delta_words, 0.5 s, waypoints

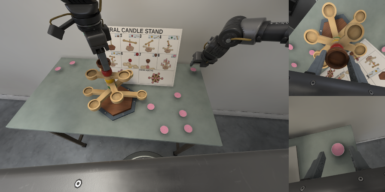R 324 459 553, 4 87 50, 100 0 -8, 55. L -147 263 330, 0 100 0, -48 0 88, 49. Base. Head -4 55. Camera 1268, 0 82 57, 100 0 0

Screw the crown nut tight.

R right 0 L left 1 cw 64 close 10 B500500500 E501500
